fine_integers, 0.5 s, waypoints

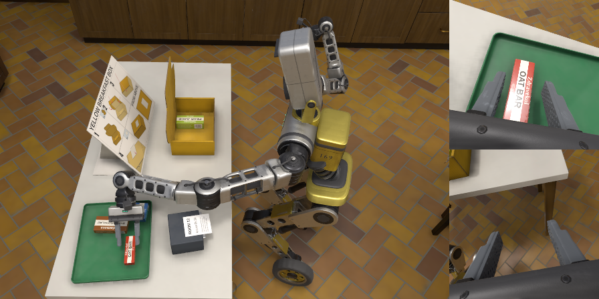R 192 -455 175, 70 25 -67, 34 -94 0, 60. L 512 571 57, -28 71 -64, 93 37 0, 49. Base. Camera 45 1075 1287, 17 -62 -77, -96 -29 2
19249,-45522,17529,-27068,-4786,-12061,5996,51208,57118,5676,-13170,-19438,-6141,4874,0,0,0

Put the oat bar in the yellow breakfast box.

19244,-45557,17506,-26954,-4857,-12012,5996,50970,57968,2228,-13189,-19446,-6154,4874,28,-1,-1
